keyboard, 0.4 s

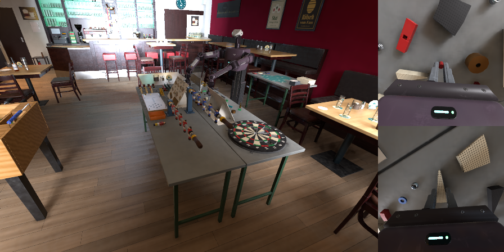R -3 825 2471, 0 100 0, 2 0 100, 23. L 281 824 2117, 0 100 1, -17 1 -99, 12. Base. Camera 852, 1 50 87, 100 -2 0

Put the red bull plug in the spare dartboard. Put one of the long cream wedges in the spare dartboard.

R> d7 r71 s6 x23 L> d7 r70 s5 e3 x12
